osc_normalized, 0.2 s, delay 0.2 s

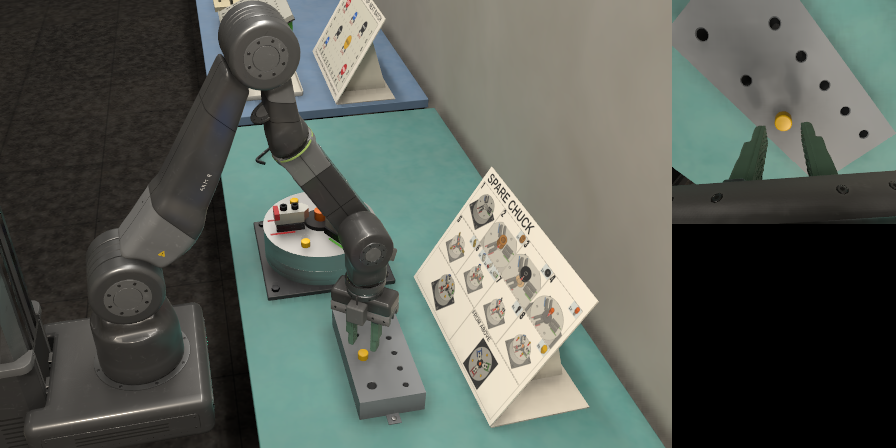R 452 -33 90, 0 0 -100, 79 -61 0, 32. Base. Camera 195 -969 1051, 17 79 -59, 98 -22 0

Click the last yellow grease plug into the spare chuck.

[-0.001, 0.000, -0.065, 0.000, 0.000, 0.000, 0.41, 0.000, 0.000, 0.000]
